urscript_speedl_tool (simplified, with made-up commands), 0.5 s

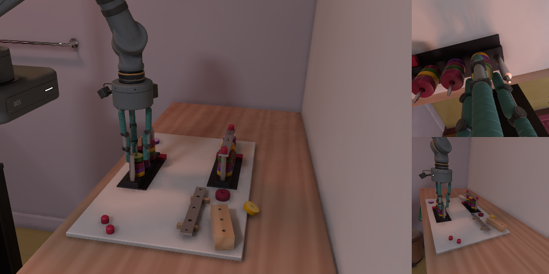R -171 413 881, 2 100 1, 34 1 -94, 36. Base. Camera 504, 1 38 93, 100 -3 0

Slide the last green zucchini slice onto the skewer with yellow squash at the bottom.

speedl(in_tool([0.002, -0.001, 0.011, -0.01, 0.00, 0.00]), a=5)
rq_move(204)
set_base([0.000, 0.000, 0.000])
